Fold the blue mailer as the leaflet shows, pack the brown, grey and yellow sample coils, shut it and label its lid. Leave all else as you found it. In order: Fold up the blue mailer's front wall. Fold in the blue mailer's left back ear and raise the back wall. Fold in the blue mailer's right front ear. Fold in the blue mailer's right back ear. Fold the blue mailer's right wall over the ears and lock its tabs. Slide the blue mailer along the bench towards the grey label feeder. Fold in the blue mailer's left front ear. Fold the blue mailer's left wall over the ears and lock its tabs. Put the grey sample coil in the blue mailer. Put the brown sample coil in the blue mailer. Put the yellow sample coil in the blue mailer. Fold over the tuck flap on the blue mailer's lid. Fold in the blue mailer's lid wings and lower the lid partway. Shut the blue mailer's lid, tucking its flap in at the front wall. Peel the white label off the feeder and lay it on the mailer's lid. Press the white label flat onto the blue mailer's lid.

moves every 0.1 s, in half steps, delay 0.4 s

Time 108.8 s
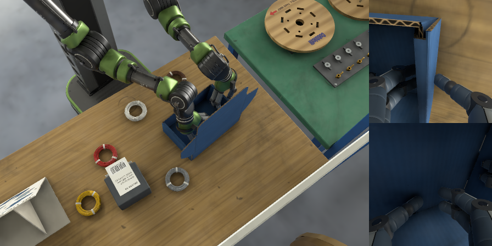C566 R520799380554583511554455571022t500480645i512520646m488519647e423739425 L539798408503595470576518563020t500513641i512475646m488477647e478747486

Lt500489495i500517494m500524491
Rt500472504 Lt500487494i500518494m500525490
Lt500487494i500517494
Lt500486493i500516494m500524490
Lt500485493i500515495
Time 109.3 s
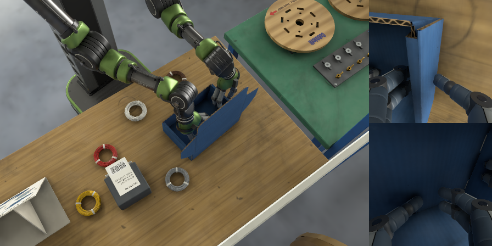C566 R520799380554584511554455571022t500480645i512520646m488519647e423739425 L539798408495593463574528561016t500511641i512478646m488479647e479747488

Lt500484493i500514495m500522491
Lt500484492i500512496m500521491
Lt500483491i500514495m500523490
R493520499 L502496499503500496500t500483490i500515494m500524489
R493508499 L500500500510500488500t500482490i500516493m500525488
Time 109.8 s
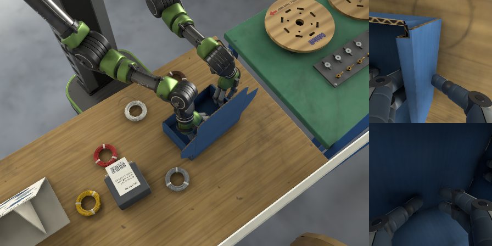C566 R520799380554584511554456571022t500480645i512520646m488519647e423739425 L539798409494593463574529561004t500507640i512487644m488487646e479747488

R487490493 L499506498515500481500t500481489m500526488
R479470482 L499510498519498476500
R471450470t500480501 L496512497523498474500
R467430463t500492500 L496516497524498476500
R466416457t500516498 L496520497522500477500
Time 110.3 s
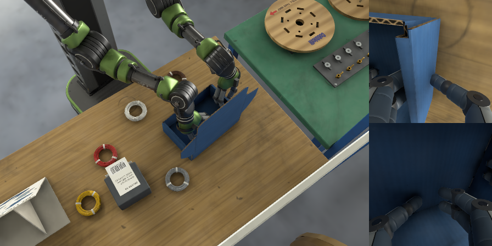C566 R520798380554584511554455571026t500476647i512520646m488519647e423739425 L539798409498594466575524562003t500507641i512487645m488487647e478747487

R461418452t500523497 L497524499519500481500i500518492
R461426452t500521496 L498526501514500484500
R467440459 L500524500511500490500
R475456470t500505499 L501524502
hold
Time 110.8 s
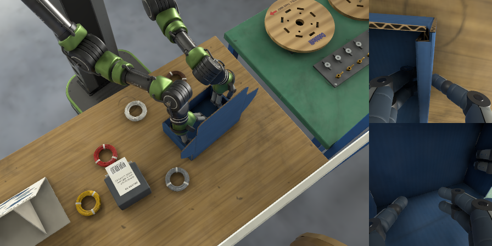C566 R514784372553584512555455571039t500463649i512520646m488519647e420740422 L539798408515597481577501564003t500508641i512487644m488488646e475746483

R497492495
R502500499
hold
hold
hold
